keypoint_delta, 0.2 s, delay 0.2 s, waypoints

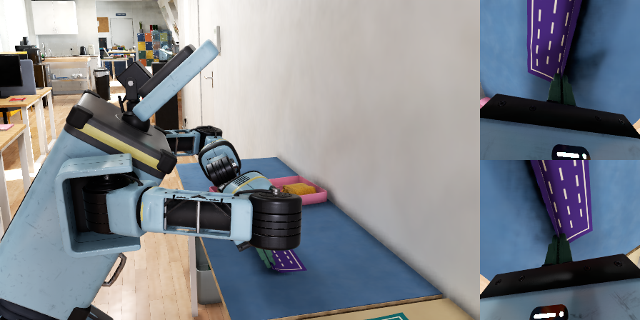R 69 565 1097, 40 91 7, 90 -41 15, 2. L 28 565 1294, 40 91 8, -90 41 -15, 2. Base. Camera 589, 0 26 97, 100 1 0

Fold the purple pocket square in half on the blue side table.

R498501500496502499504498500 L500501500492503499500500500
